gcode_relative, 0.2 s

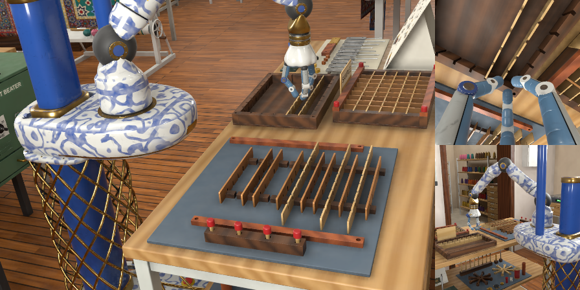R 464 286 91, -2 0 -100, 100 0 -2, 16, tips 0 -16 146, 14 8 147, -14 8 147. Base. Camera 871 -1140 671, -39 81 -44, 92 38 -12

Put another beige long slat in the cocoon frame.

G91 G1 X12.8 Y-47.9 Z0.4 A-0.1 B-0.2 C0.0 S16.5
